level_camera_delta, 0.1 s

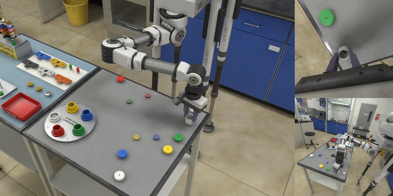R 179 933 876, 0 100 -1, -74 0 68, 33. Base. Camera 972, 0 69 73, 100 0 0

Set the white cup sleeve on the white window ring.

R474482501500500500497 B500500500
